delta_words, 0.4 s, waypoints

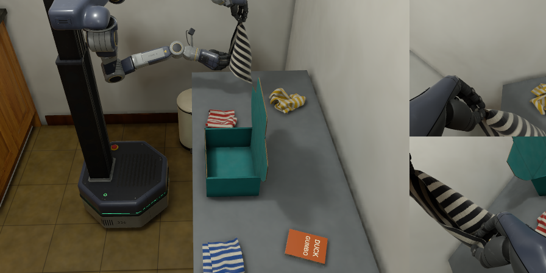R 104 1043 1625, 84 24 49, 51 1 -86, 0, tips 16 44 122, 21 56 125, 4 55 124, -13 52 122, -28 54 109. L 149 852 1605, 22 97 13, -82 26 -50, 0, tips 15 -41 123, 21 -55 126, 4 -54 125, -12 -48 122, -28 -51 110. Base. Camera 2044, 0 69 72, 100 0 0

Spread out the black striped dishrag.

R left 28 down 1 near 24 tipnear 1 cw 1t501508497i500493498m500499499r500500500l500500500 L left 17 down 4 away 2 tipaway 0t501489496i499509497m500503499r500499500l500499500 B500500500
